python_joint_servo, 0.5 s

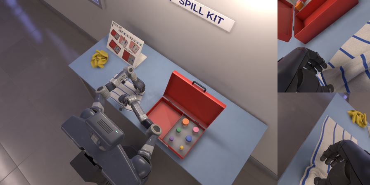R joints -27 62 -69 48 69 -50 -23, 394 295 868, 0 0 -100, 3 100 0, 38, tips 15 20 125, 21 73 125, 4 73 126, -13 74 122, -27 76 109. L joints 35 66 -65 31 94 -85 -99, 583 288 864, 0 0 -100, -5 100 0, 39, tips 15 -20 125, 21 -74 125, 4 -74 125, -12 -74 122, -27 -76 109. Torso joints 620. Base. Camera 29 -307 2393, 31 33 -89, 67 -74 -4
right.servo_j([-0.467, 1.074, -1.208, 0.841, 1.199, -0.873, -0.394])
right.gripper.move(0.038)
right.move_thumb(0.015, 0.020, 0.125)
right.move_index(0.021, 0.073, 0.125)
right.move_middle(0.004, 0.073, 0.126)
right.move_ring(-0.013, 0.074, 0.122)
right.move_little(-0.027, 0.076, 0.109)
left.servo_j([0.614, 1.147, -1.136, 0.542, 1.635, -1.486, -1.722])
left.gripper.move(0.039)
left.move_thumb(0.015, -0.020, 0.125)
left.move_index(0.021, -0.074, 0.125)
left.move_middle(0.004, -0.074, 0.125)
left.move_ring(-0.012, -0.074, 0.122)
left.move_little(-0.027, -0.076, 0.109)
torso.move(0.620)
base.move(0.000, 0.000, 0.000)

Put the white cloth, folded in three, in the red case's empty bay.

right.servo_j([-0.206, 1.013, -1.284, 1.232, 0.913, -0.976, 0.058])
right.gripper.move(0.018)
right.move_thumb(0.015, 0.030, 0.125)
right.move_index(0.021, 0.064, 0.125)
right.move_middle(0.004, 0.061, 0.126)
right.move_ring(-0.013, 0.064, 0.122)
right.move_little(-0.027, 0.067, 0.109)
left.servo_j([0.755, 1.095, -1.177, 0.920, 1.592, -1.415, -1.375])
left.gripper.move(0.022)
left.move_thumb(0.015, -0.029, 0.124)
left.move_index(0.021, -0.066, 0.125)
left.move_middle(0.004, -0.064, 0.125)
left.move_ring(-0.012, -0.064, 0.122)
left.move_little(-0.028, -0.065, 0.109)
